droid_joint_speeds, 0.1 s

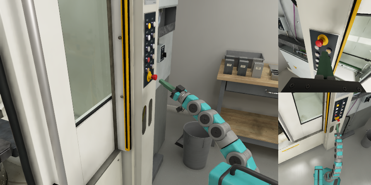R joints -22 -2 6 15 6 7 -16, 558 119 1215, 89 36 29, -38 92 2, 0. Torso joints 99. Camera -374 619 1629, 85 -34 -41, -37 -93 0

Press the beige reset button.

[-0.09, 0.05, -0.01, -0.05, 0.01, -0.04, -0.03, 0.98, 0.000]
